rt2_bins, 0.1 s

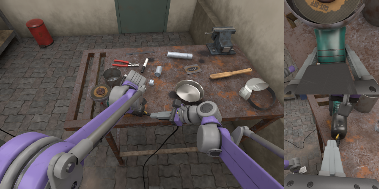R 352 -79 68, 34 75 -57, 91 -41 0, 0. L 456 86 17, 17 37 -91, 91 -41 0, 61. Camera 32 -5 665, 59 -4 -80, -7 -100 0

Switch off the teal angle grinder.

0 129 136 122 128 128 128 255 128 128 128 128 128 128 91
